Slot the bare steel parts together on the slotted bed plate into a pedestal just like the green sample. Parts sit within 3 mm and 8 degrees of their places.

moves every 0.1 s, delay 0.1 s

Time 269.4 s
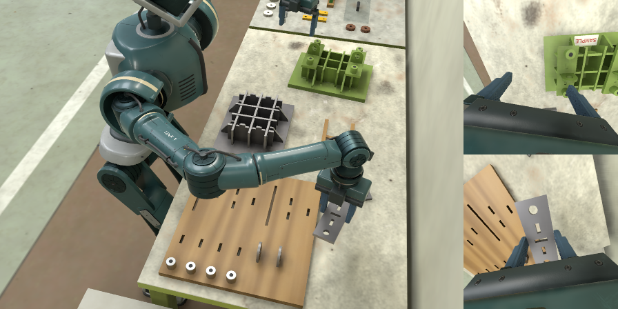C545 R562724425501600501586500448052e488676411 L557714616500600500582500443110e491654650

R477500545501518500500e493495496
R477499545500518500500e496496498
R477499544500518500500e499496500
R477500545501518501500e501494502
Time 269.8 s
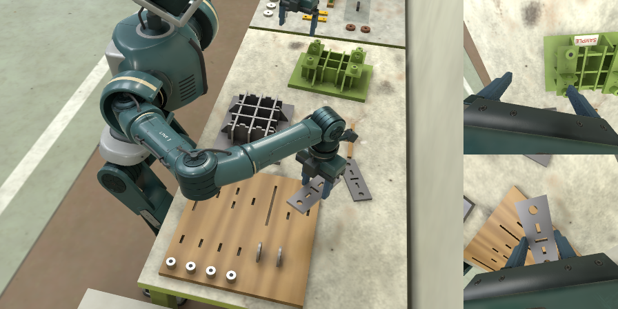C545 R553724442501600501571500430052e485674409 L557714616500600500582500443110e491654650

R477500545501518501500e505494505
R478499544501518500500
R477499544501518500500
R477499544500518500500
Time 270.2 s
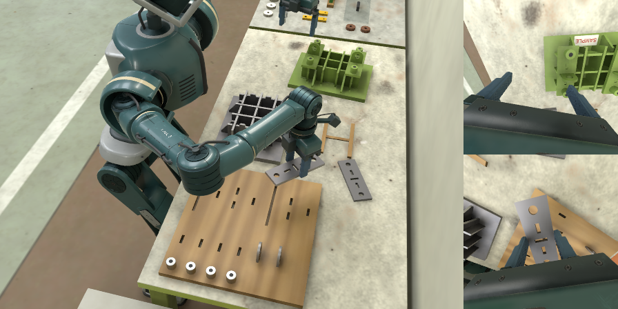C545 R542724463501600501546501411052e486672411 L557714616500600500582500443110e491654650

R477498544500518500500
R477498544501518501500
R477499544501518501500
R478500544500518500500
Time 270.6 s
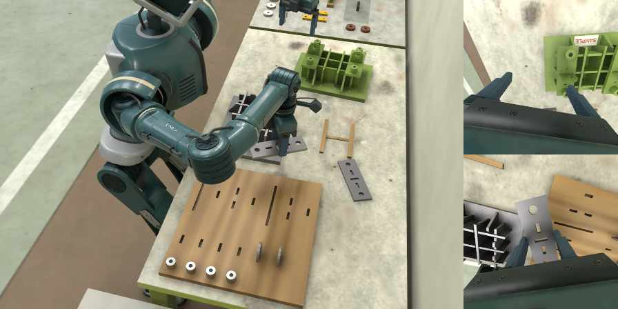C545 R533724479501600501524501403052e492669417 L557714616500600500582500443110e491654650

R477500544500518500500
R477501543501518500500e518488527
R478504540501517500500e517488529
R481507536500515501500
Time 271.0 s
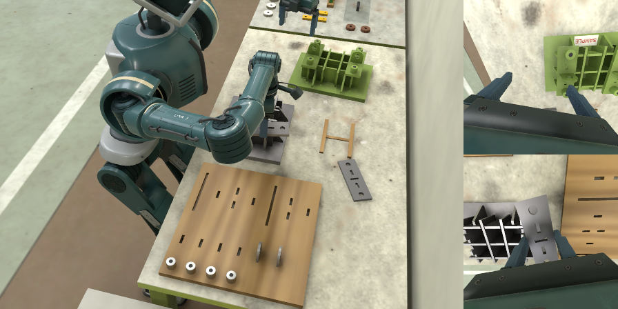C545 R523724498501600501498501400052e501665428 L557714616500600500582500443110e491654650

R487509526500511501500
R493511515501507500500
R497508506
R499503501
